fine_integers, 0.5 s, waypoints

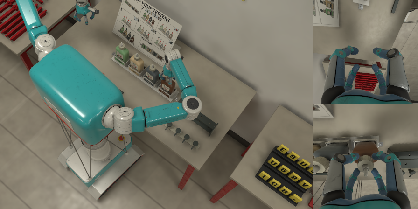R 457 -192 162, 0 0 -100, -67 -74 0, 45, tips 0 -29 123, 29 0 123, 0 29 123, -29 0 123. L 352 362 277, -1 1 -100, -49 -87 0, 50, tips 0 31 123, 31 0 123, 0 -32 123, -32 0 123. Base. Camera -311 -728 1796, 33 26 -91, 69 -72 4
45722,-19249,16237,-29274,11345,77,4467,0,-2906,12296,2865,0,12283,0,2901,12311,-2900,0,12269,35155,36173,27703,-30364,7947,200,4976,0,3134,12314,3127,0,12309,0,-3182,12288,-3151,0,12333,0,0,0

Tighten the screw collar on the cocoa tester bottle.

45717,-19238,16241,-29265,11366,75,1880,0,-2008,12297,1921,0,12208,0,1778,12181,-2025,0,12210,35146,36178,27706,-30363,7946,198,4977,0,3154,12309,3137,0,12303,0,-3124,12278,-3218,0,12325,1,1,-4
